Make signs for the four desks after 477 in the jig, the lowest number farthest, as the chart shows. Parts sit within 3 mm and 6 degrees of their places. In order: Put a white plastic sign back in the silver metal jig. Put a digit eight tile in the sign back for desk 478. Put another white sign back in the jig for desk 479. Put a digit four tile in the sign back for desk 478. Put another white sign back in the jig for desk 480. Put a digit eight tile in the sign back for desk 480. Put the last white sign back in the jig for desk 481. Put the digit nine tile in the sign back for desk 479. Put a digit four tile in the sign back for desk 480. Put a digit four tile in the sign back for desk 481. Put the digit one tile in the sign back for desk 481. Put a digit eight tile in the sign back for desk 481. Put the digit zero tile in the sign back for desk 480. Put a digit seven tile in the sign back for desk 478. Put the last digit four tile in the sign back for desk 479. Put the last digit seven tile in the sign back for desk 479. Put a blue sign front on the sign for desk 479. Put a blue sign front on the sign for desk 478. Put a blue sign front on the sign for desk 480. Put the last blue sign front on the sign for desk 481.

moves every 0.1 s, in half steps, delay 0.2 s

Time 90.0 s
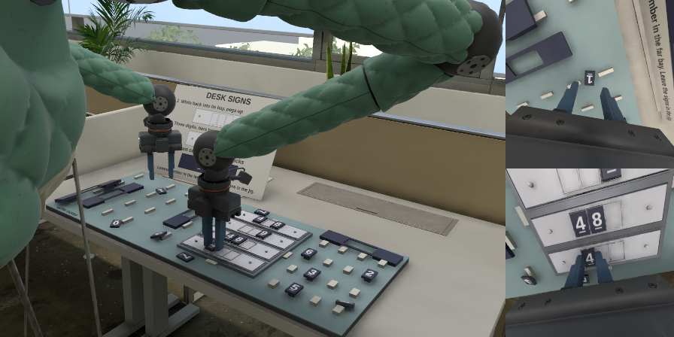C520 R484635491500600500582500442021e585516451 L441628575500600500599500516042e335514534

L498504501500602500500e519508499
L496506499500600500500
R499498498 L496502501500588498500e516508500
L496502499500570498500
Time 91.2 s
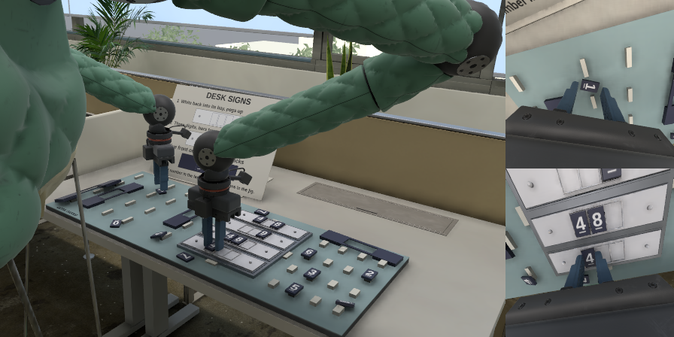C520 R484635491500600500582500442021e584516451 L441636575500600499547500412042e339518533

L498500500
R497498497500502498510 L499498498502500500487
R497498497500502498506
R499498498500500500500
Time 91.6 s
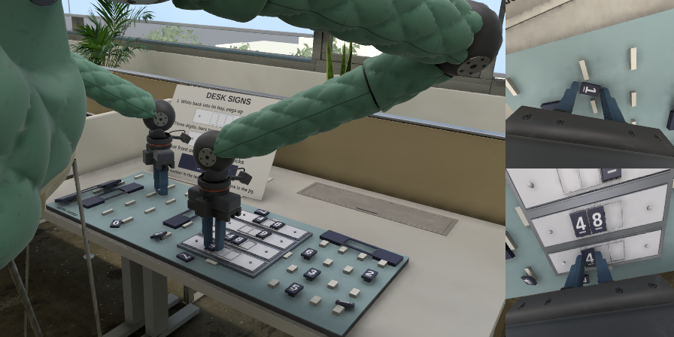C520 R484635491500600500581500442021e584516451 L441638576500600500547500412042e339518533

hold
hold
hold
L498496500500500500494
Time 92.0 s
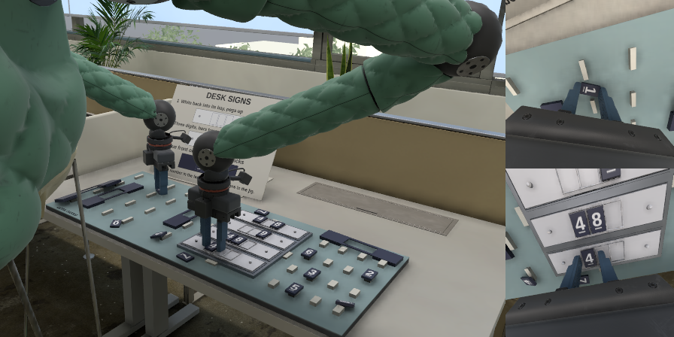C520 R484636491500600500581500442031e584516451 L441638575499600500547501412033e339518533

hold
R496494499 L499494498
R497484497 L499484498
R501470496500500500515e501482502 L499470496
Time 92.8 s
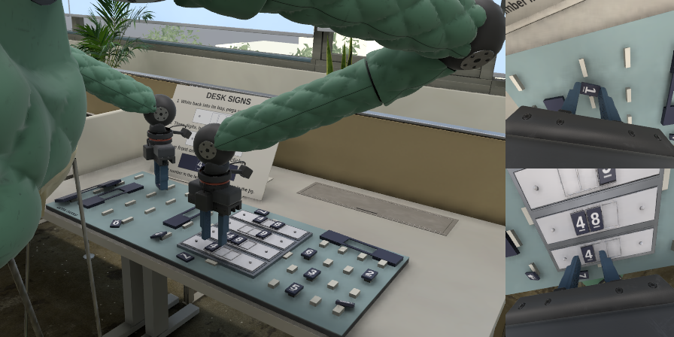C520 R487628489499600498582500443042e588511446 L443631572500600500553500415033e338514534

R599490435482486512500 L560476394500434500500e545504501
R601496435481486512500 L561490390500432500500e546512499
R599498437481486510500 L559500391498432500500e550524496
R599496437481486510500 L559500391498432500500e551528495
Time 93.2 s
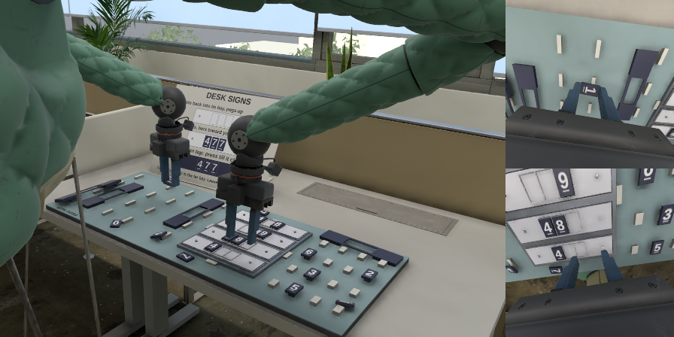C520 R507626477492599486587500451042e597503423 L455626552500600501585501447033e343512535

R599494437479486509500 L558498393500432500500e556532492
R599496437480486507500 L558498393500432500500e556536490
R599496437480486507500 L560496394500432500500e561538487
R597498436480488507500 L561498392500432500500e566542484
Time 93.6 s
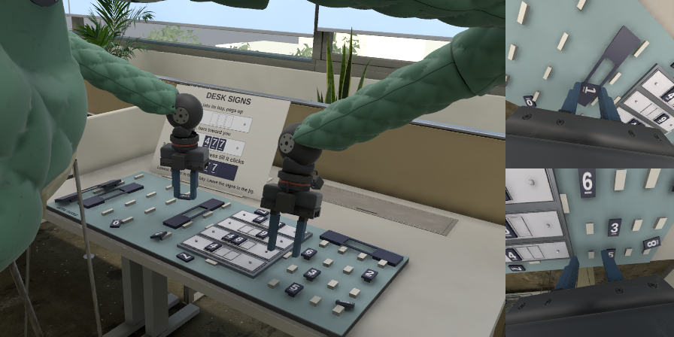C520 R526625465487595472591500459042e601498402 L466626532499600500599501488033e353517534

R584498445484490506500 L560498394500432500500e565544482
R567498457486490505500 L558498393500432498500e568548478
R543496470489492501500 L559498391500432498500e571550475
R526496480494496500500 L558500393500434500500
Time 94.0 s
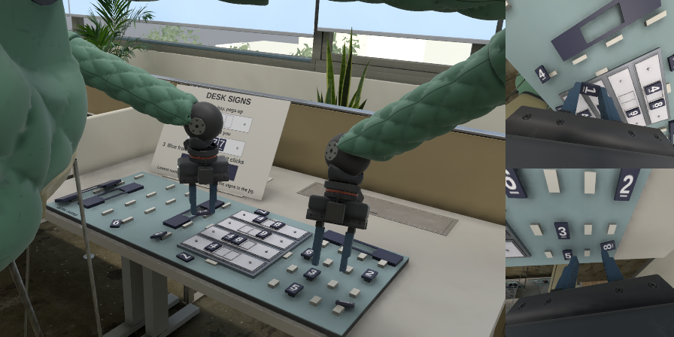C520 R547625452485590458594501467042e602495389 L481626507500600500591500542033e365525530

R511498490 L550510410500442500500
R501502494 L540518426500452500500
L527520451500468498500
L516516469500480498500
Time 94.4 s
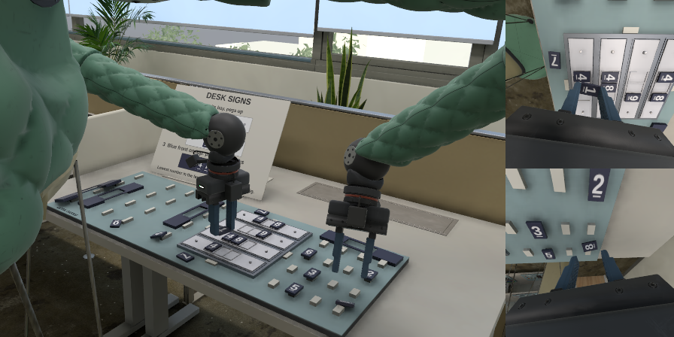C520 R550626450485588456595500469042e602495387 L491628489499600500568500573033e377535525

L506510483
R499496498 L500506494500496500500
hold
hold
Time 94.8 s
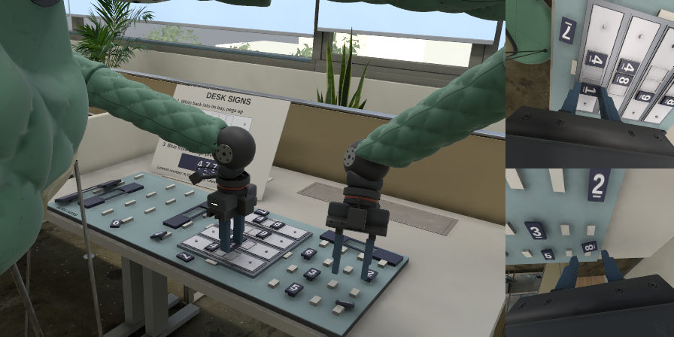C520 R550626450485588456595500469042e602495388 L494631483500600500558500581033e380539522

hold
R492528483502500499500 L498506500
R487556470507500498500 L498514500
R489554470 L498516500498502500500
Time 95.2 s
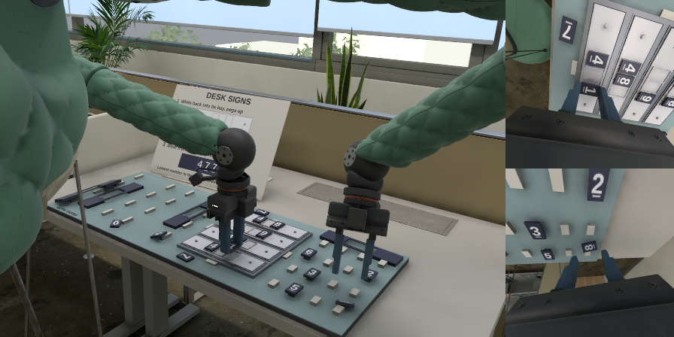C520 R550628448486589456595500469042e602496388 L494632484500600500558500581033e380539522

R492532482 L498510500
R496514491 L498506500500500498500
R497504495
L497498497
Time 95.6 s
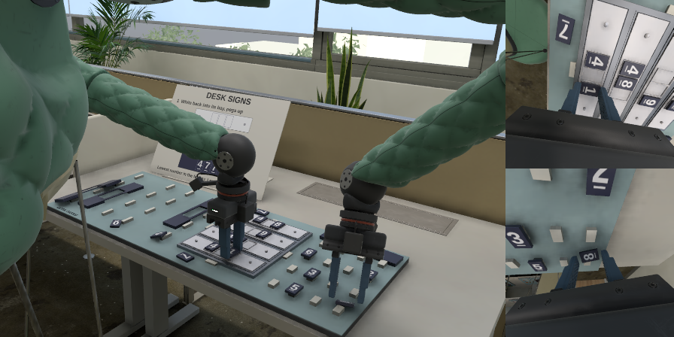C520 R549637444486590458595500469042e602497391 L494635484500600499559501581033e380541521

R497498497500500500487 L497498497500500500510
L499498498500500500506
hold
hold
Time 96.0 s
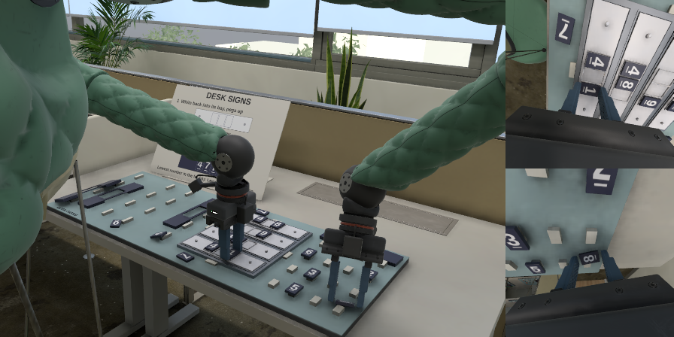C520 R549637444486590458595500469033e602497391 L494636484500600500558500581043e379542521

R498494500 L498494500
R501484504502500500494 L496482499e510490501
R499472510502502499500 L494470500500500500503e505482505
R488460515502512499500 L482458506500496500500
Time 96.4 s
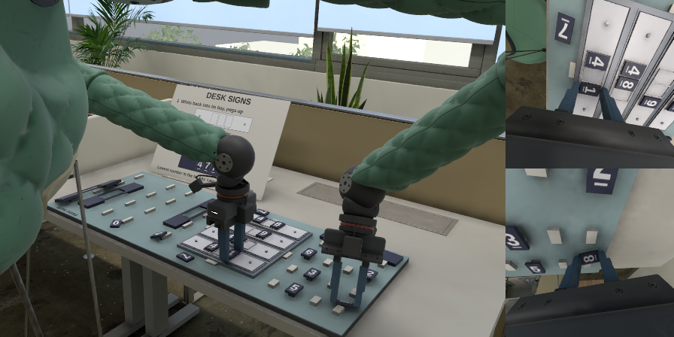C520 R549636445486590458595500469033e602497390 L494634484500600500558500581039e379540522

R467454523505526497500 L463454517500490500500
R441456538510550494500 L431462536500482500500
R419466551515570489500 L403482549500476500500
R411480558516578487500 L391494555500474500500e396492519
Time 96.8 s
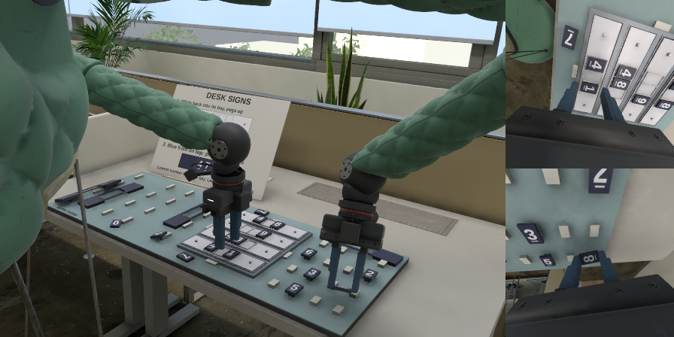C520 R543628450481592466587500451033e602495386 L487626488500600500553500585042e371536526

R411492558514576487500 L395496554500474500500e401490514
R418498555510574486500 L405498550500476502500e407490509
R423498552508570486500 L407500548500476502500e413496502
R425498549508568486500e495528567 L410498545500476500500e413492500
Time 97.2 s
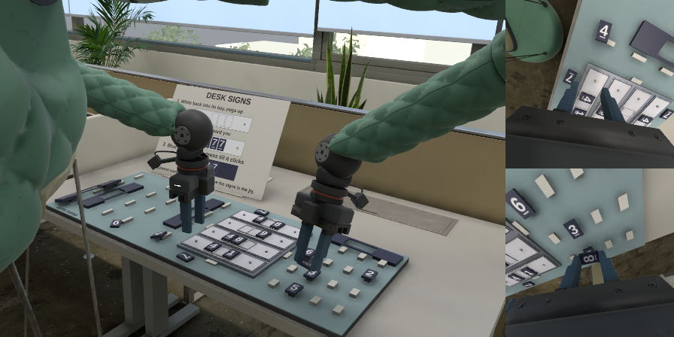C520 R527626461477596484554499416033e602497392 L468626498501600500538500593042e348534529

R426498547504566485500e491538574 L412496544500478500500
R422498548502568484500e487542590 L410496545500478500500
R421496552500570484500 L408498546500476500500
R421496552498570483500 L405498548500476502500
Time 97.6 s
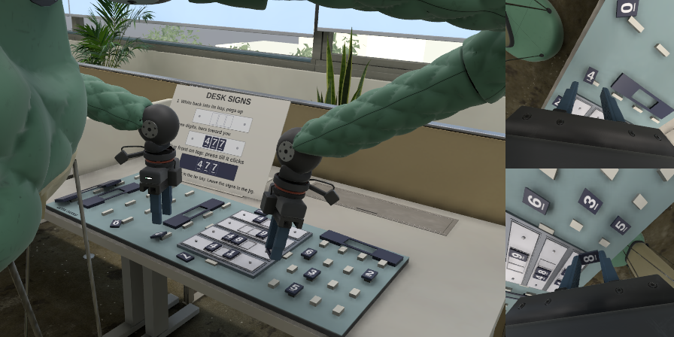C520 R511626472484599498508499400033e600503408 L449626508501600500522500598042e328531529

R424504548496568484500 L409498547501478502500
R433516545495560486500 L422498540502480500500
R448522534497548489500 L437500529500484500500
R466518520498532493500e469532564 L458502518500490500500
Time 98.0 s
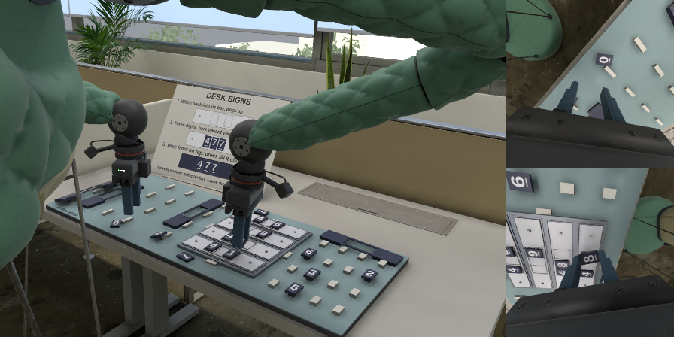C520 R495627483495600501460499408033e593514430 L430626518500600500505500600042e309529525

R482512508499518496500 L477502509
R493508502 L491504502500498500500
hold
R499500498
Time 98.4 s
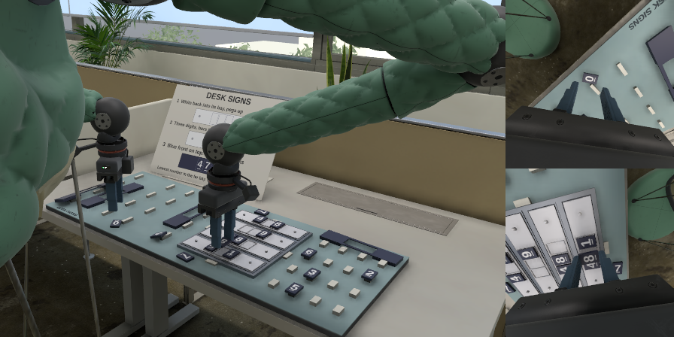C520 R489631487500600500442500418033e590519438 L423627522500600500499500600042e304529524

L498498500
Le509496504
hold
hold
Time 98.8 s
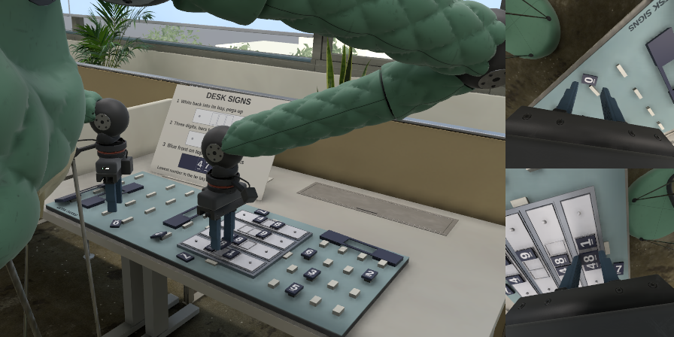C520 R489632487500600500442500418033e589519438 L422627522500600500498500600042e304529524

hold
hold
R499498498 L499498496
hold
hold
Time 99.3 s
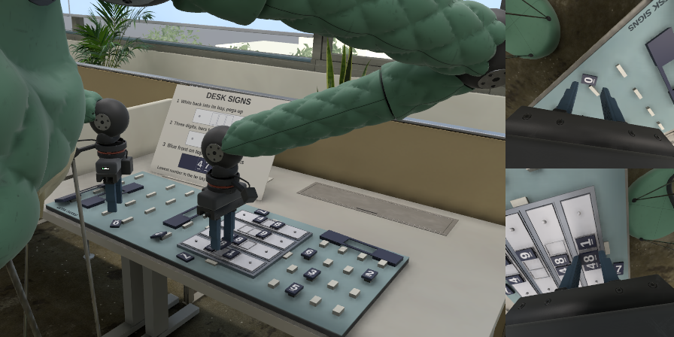C520 R489632487500600500442500418033e589519438 L423627522500600500498500600042e304528524

hold
R498506500500502500500 L499526498502498500500
R498514501 L497552497
R498516501 L497554497500498500500
R498510500 L498534501
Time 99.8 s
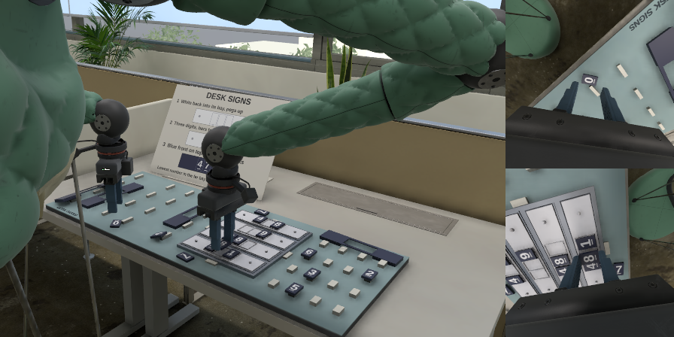C520 R489633487500600500442500419033e589520438 L423631522500600500498500600042e305532523

R499506498500500500500 L499516498
L499506498
hold
R498498500500500500510 L498498500500500500487
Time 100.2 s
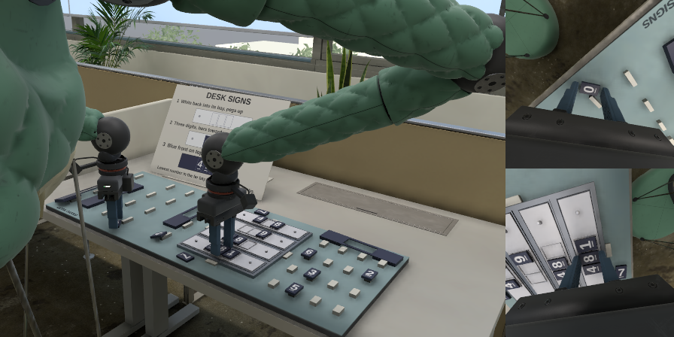C520 R489635487500600500442500419033e589521439 L423638522500600500497500600042e306535522

R498498500500500500506 L498498500
hold
R499498498
hold
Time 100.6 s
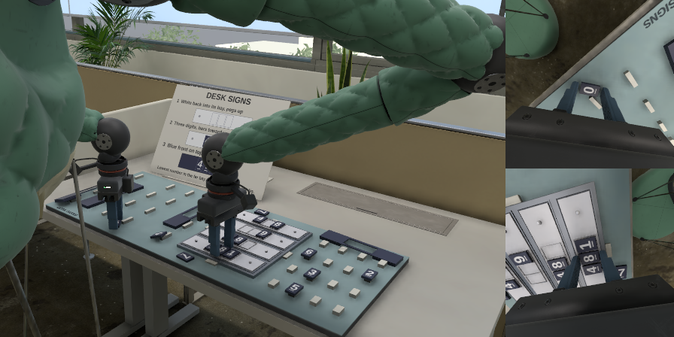C520 R489636487500600500442500419039e589521439 L423638522500600500497500600034e306535522

hold
R499494498 L499494498500500500494
R499484498 L499484498
R500470502500502500503 L500470498502498500500
R504458516500512500500 L510458494502490500500e508484508
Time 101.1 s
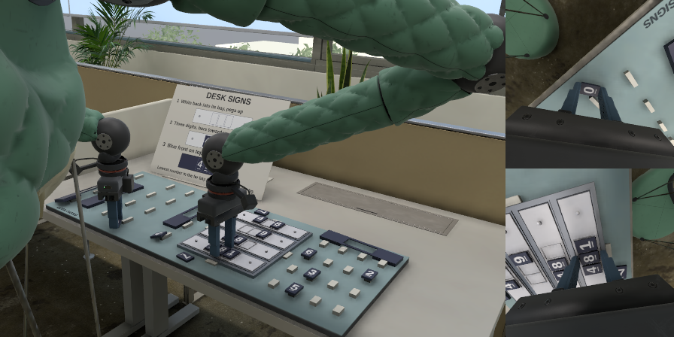C520 R489634487500600500442500419039e589520438 L423637522500600500497500600033e306535522

R510454532500524500500 L523452489500478500500e518492509
R523464562500548500500 L546452483500460500500e535506509
R533482587500568500500 L562464477500444500500e550524507
R540492603500578500500 L572478475500434500500e564538502
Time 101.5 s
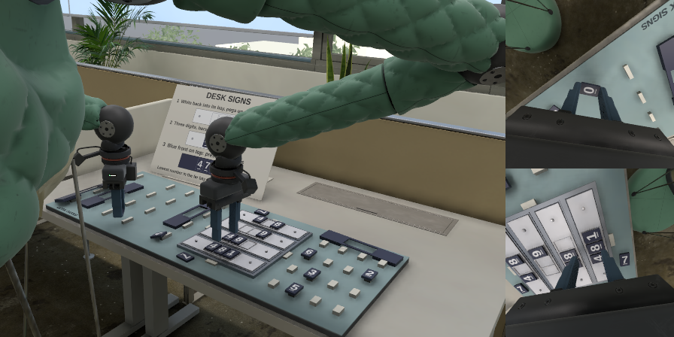C520 R492627494500600500428500431042e590517437 L428629520500600500481500598033e309533524

R540498603500578498500 L572492475500434500500e565548496
R539496605500578498500 L575496474500432498500e568552493
R540496603500578498500 L573498473500432498500e568552491
R540496601500578500500 L571498473500434498500e569550489
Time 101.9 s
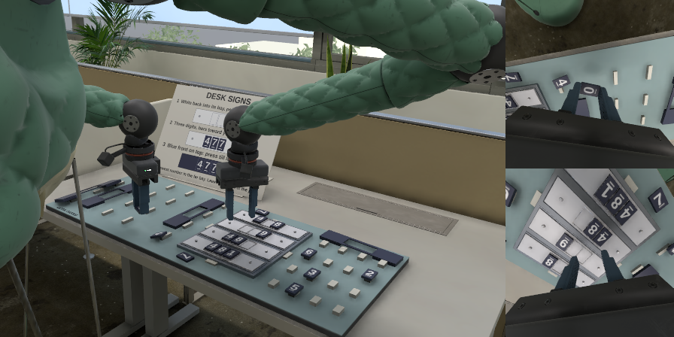C520 R501626517500600499402500481042e588518443 L444626515499600500438500578033e321541524

R539496599500576500500 L573496473502434499500
R533496587502568499500e477510542 L575496472502432500500
R525496571502554499500 L575498474500432500500
R517498546500536498500 L572498475500434498500
